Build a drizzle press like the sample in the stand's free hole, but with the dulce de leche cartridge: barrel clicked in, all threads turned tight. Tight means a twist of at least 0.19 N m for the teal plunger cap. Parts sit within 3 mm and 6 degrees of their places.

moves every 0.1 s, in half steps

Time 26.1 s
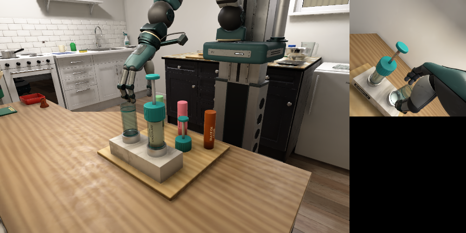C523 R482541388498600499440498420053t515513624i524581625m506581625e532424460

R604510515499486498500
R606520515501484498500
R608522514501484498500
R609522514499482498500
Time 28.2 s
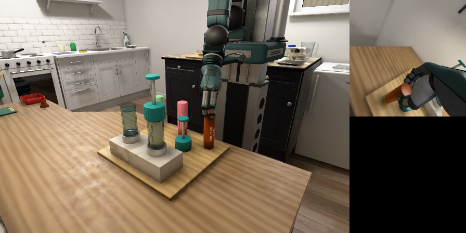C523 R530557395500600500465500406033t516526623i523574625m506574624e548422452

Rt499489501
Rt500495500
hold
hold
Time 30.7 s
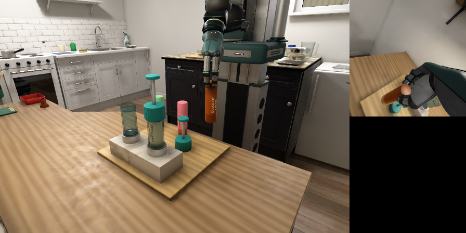C523 R530531395500600500465500406026t516525624i524566625m506567626e556408473

R470406496500508500500
R446426492500512500500
R420448489500516500500
R405472486502518499500
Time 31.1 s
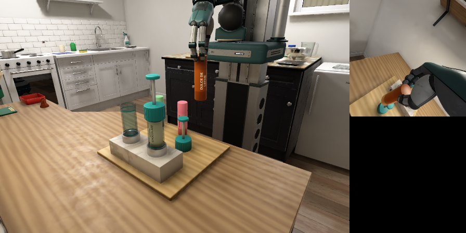C523 R519515393500600500457500410026t516525624i524565625m506567625e557405482

R399488486500518500500
R395496487501518502500
R395498489501516502500
R395498489500516500500
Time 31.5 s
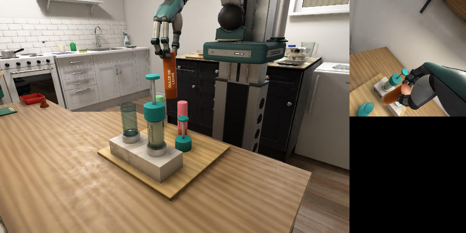C523 R497513390501600501445501416026t516525624i524565625m506567625e549409476

R395498489498516501500
R404500491499514502500
R415498494501510502500
R432498496501508502500
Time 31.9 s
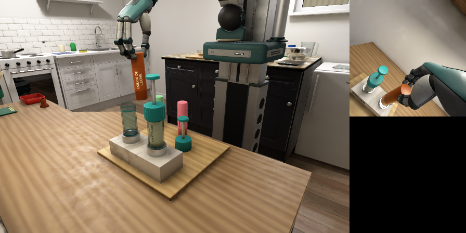C523 R477513387501600501437501423026t516525624i524565625m506567625e539414470

R447498496498508501500
R468498498
hold
hold
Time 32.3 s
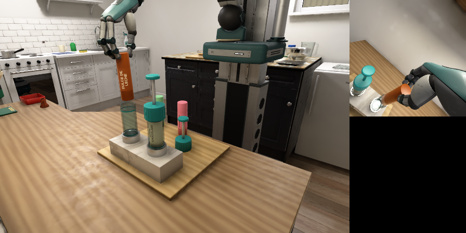C523 R469513387501600500434501425026t516525624i524565625m506567625e536416469

hold
R501512498501496504500
R503524495502492506500
R503528497501494504500
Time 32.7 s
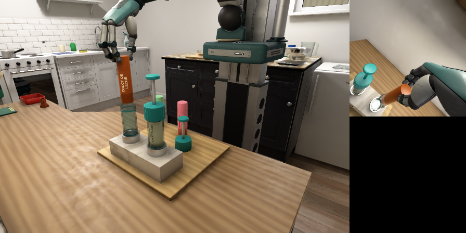C523 R470515386498600501436500423026t516525624i524565625m506567625e535417468

R502530499
R500538500
R500554500
R502570499
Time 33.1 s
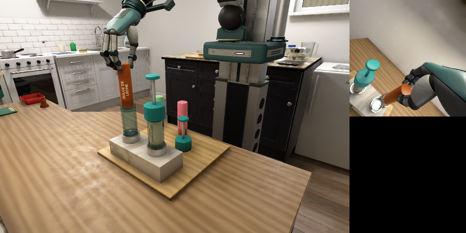C523 R470521386497600500437498422026t516525624i524565625m506567625e534419465

R502578499
R501578502
R501578502
R502576501
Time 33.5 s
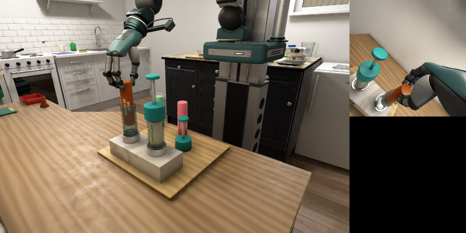C523 R470534386497600500437498422026t516524624i524564625m506566624e530424461

R502570501
R501558502
R501548502
R502536501
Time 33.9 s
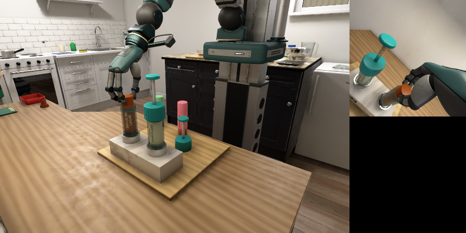C523 R470543386497600500437498422026t516524624i524564625m506566624e527428458

hold
hold
hold
R501510502t501515497i499494499m500493498
R501504502t500499500i500499500m500499500
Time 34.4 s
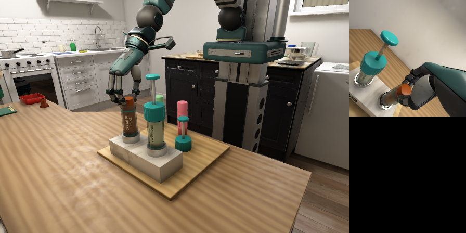C523 R470544386497600500437499422026t516524624i524565625m506567625e527429457

R500504500t500498500i500502500m500502500
R502502499t500496500i500504500m500504500
Rt500492500i500512500m500510500
Rt499492500i499512500m500511500
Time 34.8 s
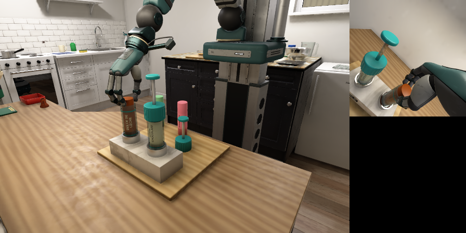C523 R470544386498600501437499422036t516520624i525570625m506571625e527429457

Rt499495500i499508500m500507500
R501496502t500499500m501502500
R502474501t500501500
R510454506
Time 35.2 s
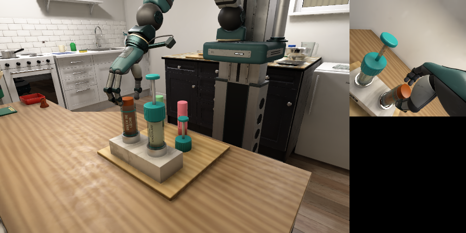C523 R470541386498600501437499422047t515515624i524578625m506578625e528427458

R539470522500496500500
R568498537500494500500
R582520542499494498500
R585534539499494498500
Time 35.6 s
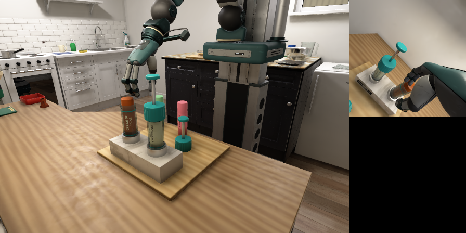C523 R483539393498600500440499420047t515516624i524578625m507578625e534420463

R586542528501490498500
R585544514501488498500
R577544500499488498500
R565542488499490498500
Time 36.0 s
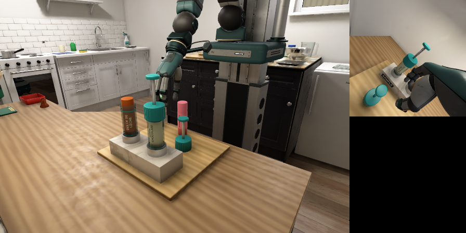C523 R501549397498600500446499416047t515516624i524578625m507578625e538420460

R552536486501490498500
R540526487499492498500
R523512492
R510504497
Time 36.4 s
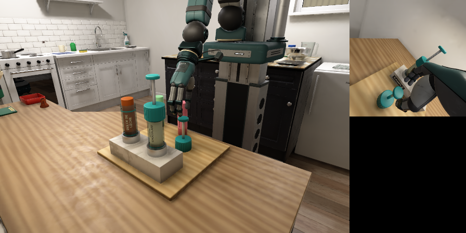C523 R509554394499600500451500413047t515516624i524578625m507578625e540423456

hold
hold
R501516498502500499500
R501530498
